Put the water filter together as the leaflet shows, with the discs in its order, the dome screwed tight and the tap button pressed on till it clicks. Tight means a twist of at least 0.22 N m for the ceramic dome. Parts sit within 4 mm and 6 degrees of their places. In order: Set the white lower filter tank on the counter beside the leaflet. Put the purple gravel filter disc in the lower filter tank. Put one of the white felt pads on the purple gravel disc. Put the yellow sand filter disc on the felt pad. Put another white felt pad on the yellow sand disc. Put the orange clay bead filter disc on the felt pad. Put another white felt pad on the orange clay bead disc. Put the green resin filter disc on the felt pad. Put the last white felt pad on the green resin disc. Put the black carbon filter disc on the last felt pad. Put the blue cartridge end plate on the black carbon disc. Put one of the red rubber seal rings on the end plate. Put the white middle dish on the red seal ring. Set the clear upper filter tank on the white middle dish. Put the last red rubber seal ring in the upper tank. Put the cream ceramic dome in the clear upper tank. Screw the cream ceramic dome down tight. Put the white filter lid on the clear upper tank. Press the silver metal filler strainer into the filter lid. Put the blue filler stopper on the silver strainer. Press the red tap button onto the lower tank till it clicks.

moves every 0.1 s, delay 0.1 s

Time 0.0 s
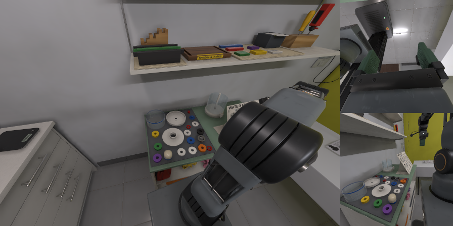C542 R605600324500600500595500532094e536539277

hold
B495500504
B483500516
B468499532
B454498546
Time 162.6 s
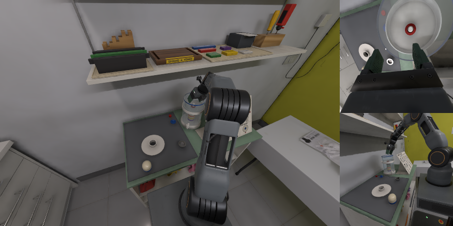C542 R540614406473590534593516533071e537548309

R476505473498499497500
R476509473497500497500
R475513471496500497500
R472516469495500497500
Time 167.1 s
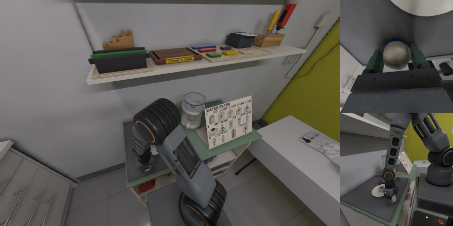C542 R464681324500600500595500531061e492554302

hold
hold
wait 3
R502493503500500501500
R506486507
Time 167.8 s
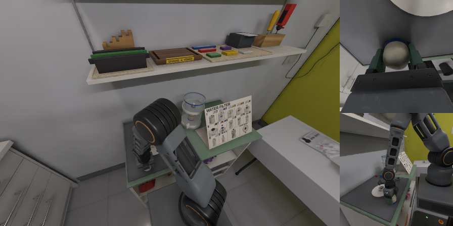C542 R464681324500600500595500531055e492554302

R514478516500500503500
R521474524499500504500
R526469530499500506500
R528467533500500506500
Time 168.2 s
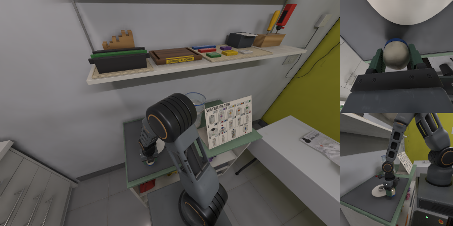C542 R471671331495600499595505531055e500549300

R529467534500500506500
R529467535499499506500
R529467535499499507500
R529467535499500508500
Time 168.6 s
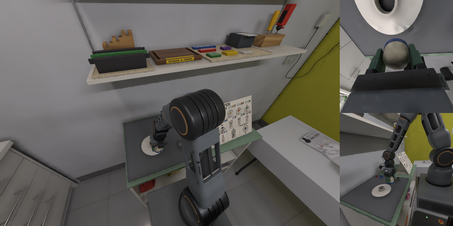C542 R483657345485599498593515532055e514544298

R529467535499500509500
R529467535498500509500
R529468534498500509500
R529468534498500510500
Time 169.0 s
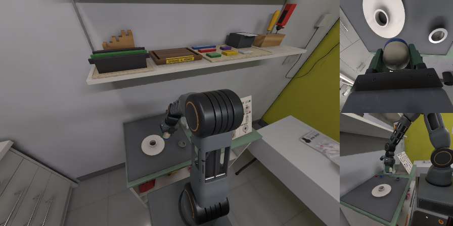C542 R495643359472596496591528532055e522543297

R530469535498499511500
R530469535497499511500
R530469535497500511500
R530469535497500511500
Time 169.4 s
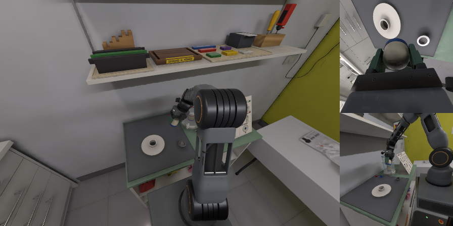C542 R507630374457590492585543531055e528544302

R530470535497500511500
R530472536496500510500
R529474536496499509500
R528477535497499508500
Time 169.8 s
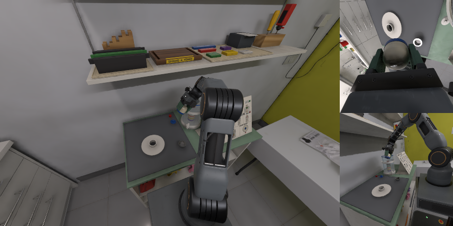C542 R520617388444582488577557529055e535550313

R525483532498500506500
R522489529
R520495528499500499500
R520501528500500495500
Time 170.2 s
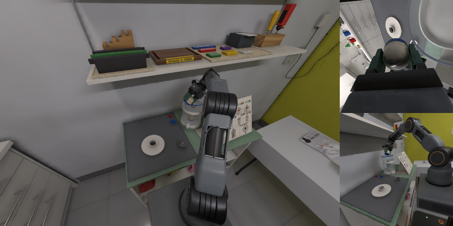C542 R531611401439578485573562528055e541561326

R520508528502501490500
R518512526504501486500
R515513521505501483500
R511513517505500481500
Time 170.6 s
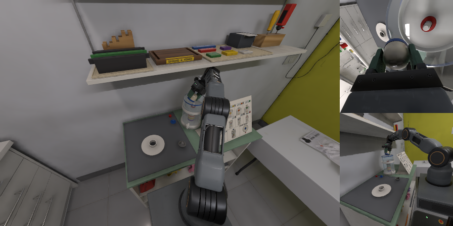C542 R539614412452587487582550529055e544574336

R509511513506500481500
R508510512506501481500
R508509511505501481500
R507509510505500481500
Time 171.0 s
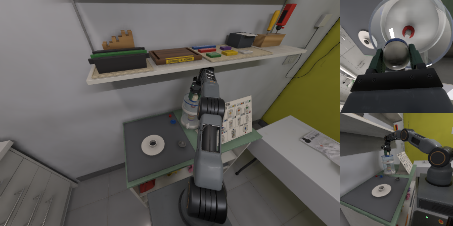C542 R543619418476597494592524531055e541576337

R506510509505500482500
R505510507504500485500
R502514504502500491500
R501516502
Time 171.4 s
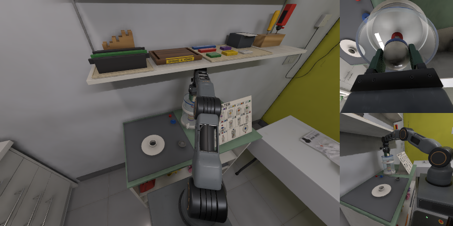C542 R546623421499600500595501532055e537575337

R500511500
hold
hold
hold
hold
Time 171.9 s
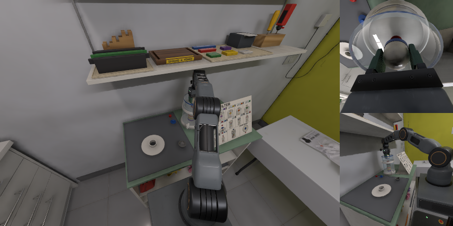C542 R546627421500600500595500532055e536575337

R500501499
R500503499
R500504499
R499504499
R499505500
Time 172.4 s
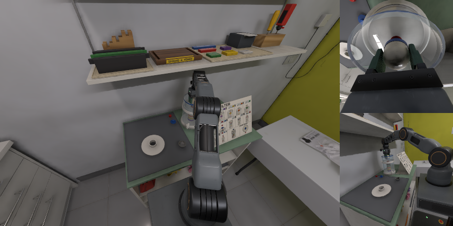C542 R546628421500600500595500532055e536574337

R500505500
R500505500
R500504500
R500504500
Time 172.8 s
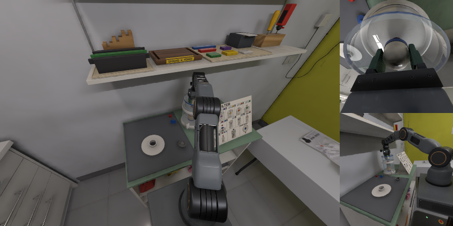C542 R546631421500600500595500532055e536574337

R500505500500500501500
R500506500
R500505500
R500499500
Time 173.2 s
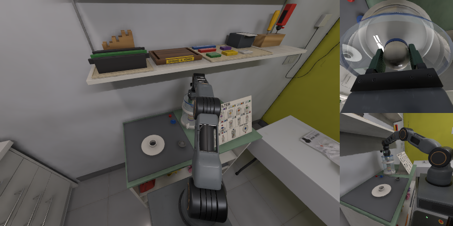C542 R546633421500600500595500532055e536575337

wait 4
R499499500
hold
R499500499
R499501499500501500500
R499501499500515500500
R499501499500534500500
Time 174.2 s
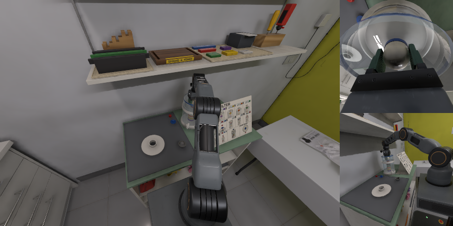C542 R546633421500600500595500531055e536575337

R499501499500547500500
R499501499500551500500
R499501499500552500500
R499501499500552500500
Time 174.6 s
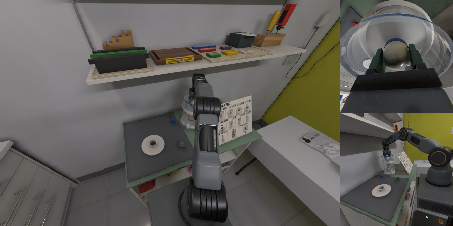C542 R546633421500600500596500474055e536575337

R499501499500552500500
R500501499500552500500
R500501499500552501500
R500501499500552501500
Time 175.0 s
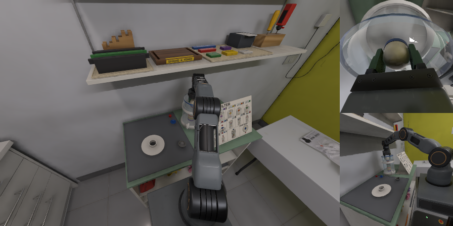C542 R546633421500600500553500415055e536575337

R500501499500552501500
R500501499500552501500
R500501499500552501500
R500501499500552500500
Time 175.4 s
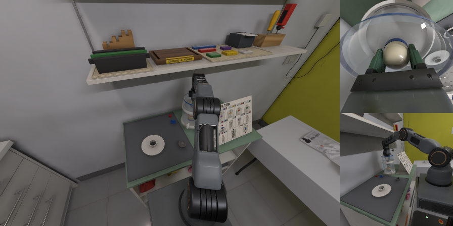C542 R546633421500600500482500402055e536575337

R500501499500552500500
R500501498500551500500
R500501498500552500500
R500501498500551500500
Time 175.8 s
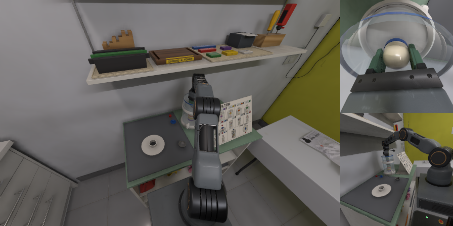C542 R546633421500600500421500439055e536575337

R500501499500537501500
R499501499500517501500
R499501498
R499501498500501500500
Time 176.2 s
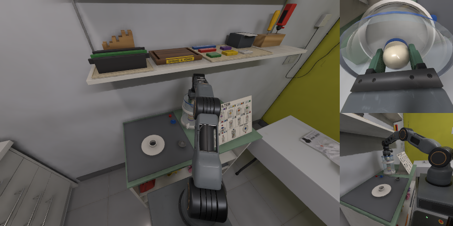C542 R546633421500600501401500485055e536575337

hold
hold
R500499500
hold
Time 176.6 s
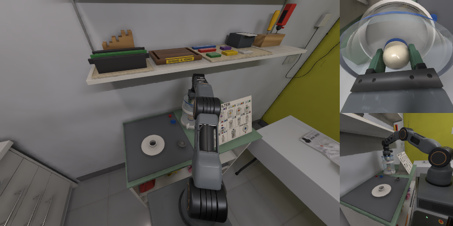C542 R546633421500600501401500486055e536574337

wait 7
R500500500500500500515
R500500500500500500509
hold
hold
hold
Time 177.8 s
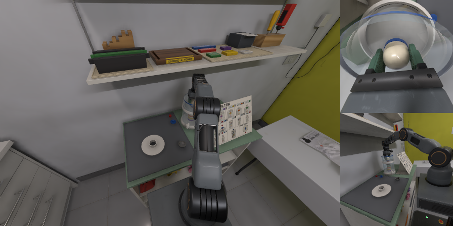C542 R546633421500600501401500486061e536575338

hold
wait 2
R500501499500477500500
R499501498500454500500
R499501498500444500500
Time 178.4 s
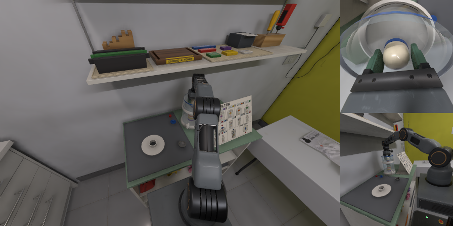C542 R546633421500600501403500475064e536575338

R500500500500443500500
R500500500500443500500
R500500500500443500500
R500500500500443499500
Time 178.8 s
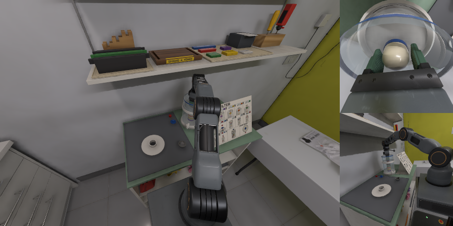C542 R546634421499600500452500412064e536574337

R500500500500443499500
R500500500500443500500
R500499500500443500500
R500500500500443500500
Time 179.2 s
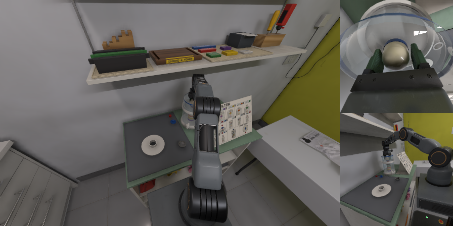C542 R546634421500600500531500405064e536574337

R500500500500443500500
R500500500500443500500
R500500500500443499500
R500500500500443499500
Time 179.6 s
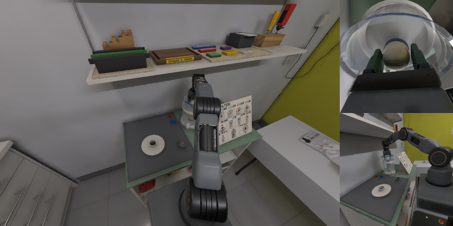C542 R546633421499600500591501458064e536574337

R500500500500443500500
R500500500500443500500
R500500500500443500500
R500499500500443500500
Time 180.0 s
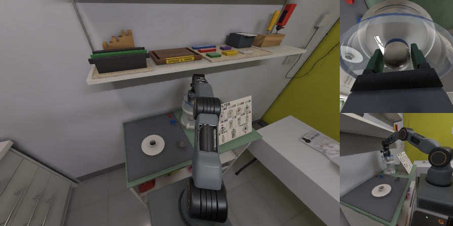C542 R546634421500600500592500538064e536575337

R500500500500443500500
R500500500500443499500
R500500500500443499500
R500500500500443500500
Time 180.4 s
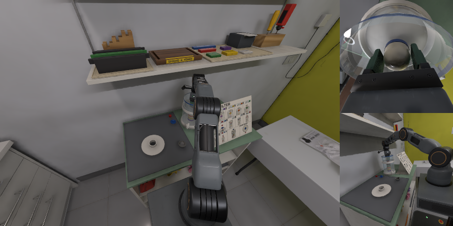C542 R546634421500600500535500594064e536575337

R500500500500443500500
R500500500500443500500
R500500500500443500500
R500500500500443500500
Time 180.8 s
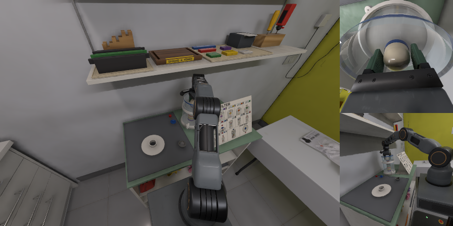C542 R546633421500600500455500589064e536575337

R500500500501446500500
R500500500501465500500
hold
hold
